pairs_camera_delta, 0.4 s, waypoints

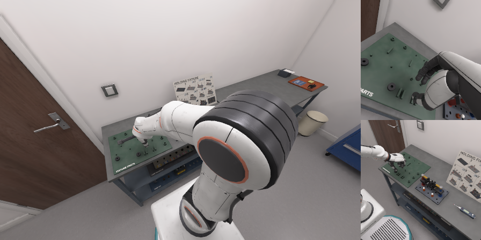R -223 137 763, 1 71 70, -42 -63 65, 35, tips 21 38 176, 33 95 178, 9 95 177, -14 57 93, -30 55 84. Base. Head -28 45. Camera 745, 0 -71 -70

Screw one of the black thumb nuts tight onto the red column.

position x=-53 y=+53 z=-3 rotation rx=-0.4 ry=-1.1 rz=-0.6 grip=+3 thumb thumb_x=+0 thumb_y=-1 thumb_z=+0 index index_x=+0 index_y=+1 index_z=+0 middle middle_x=+0 middle_y=+1 middle_z=+0 ring ring_x=+0 ring_y=+0 ring_z=+0 little little_x=+0 little_y=+1 little_z=+1 | base forward=+0 left=+0 turn_left=+0.0 | head pan=+0.1 tilt=+0.0
